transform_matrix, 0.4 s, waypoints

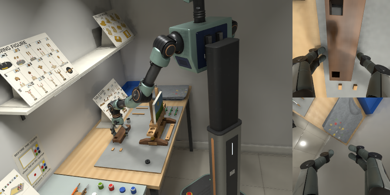R 553 -289 361, 43 -13 -89, 88 -14 45, 36, tips 0 -27 146, 12 26 146, -12 26 146. L 461 449 34, 0 0 -100, -76 -65 -1, 80, tips 0 49 145, 12 -48 147, -12 -48 147. Base. Camera -967 957 992, 80 -43 -42, -53 -84 -15
right matrix: 0.181 0.884 0.430 0.553 0.982 -0.136 -0.134 -0.289 -0.060 0.447 -0.893 0.361; gripper: 0.036; thumb: 0.000 -0.027 0.146; index: 0.012 0.026 0.146; middle: -0.012 0.026 0.146
left matrix: 0.647 -0.763 0.005 0.461 -0.763 -0.647 0.003 0.449 0.001 -0.006 -1.000 0.034; gripper: 0.080; thumb: 0.000 0.049 0.145; index: 0.012 -0.048 0.147; middle: -0.012 -0.048 0.147
base: 0.000 0.000 0.000

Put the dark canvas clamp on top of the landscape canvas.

right gripper: 0.037
left matrix: 0.647 -0.762 0.004 0.461 -0.762 -0.647 0.004 0.449 0.000 -0.006 -1.000 0.034; gripper: 0.046; thumb: 0.000 0.036 0.145; index: 0.012 -0.036 0.147; middle: -0.012 -0.036 0.147
